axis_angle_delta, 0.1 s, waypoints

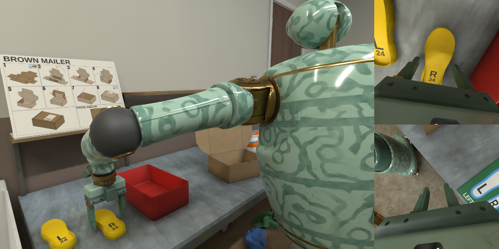R 467 -260 147, -1 17 -99, 100 0 -1, 36. L 247 607 24, 1 0 -100, 50 -86 0, 81. Base. Camera -415 504 422, 96 -23 -17, -23 -97 -2

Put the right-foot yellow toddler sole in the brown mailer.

right position: 0.0 0.0 0.0
left position: 0.0 0.0 -0.9; rotation: -0.69 0.59 -0.41 0.3
base: 0.0 0.0 0.0
